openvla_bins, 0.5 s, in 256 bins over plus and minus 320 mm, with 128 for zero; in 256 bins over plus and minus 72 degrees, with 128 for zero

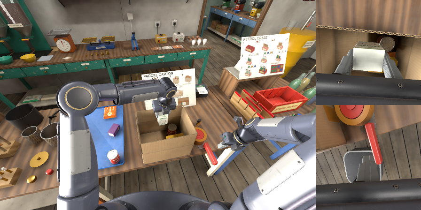R 326 213 664, -26 55 79, 97 18 19, 0. L 26 54 712, -4 56 83, 98 -16 15, 52. Base. Head 0 45. Camera 1593, 0 -71 -71

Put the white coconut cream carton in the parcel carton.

128 128 128 128 128 128 0 127 164 166 128 128 128 109 128 128 128 128 128
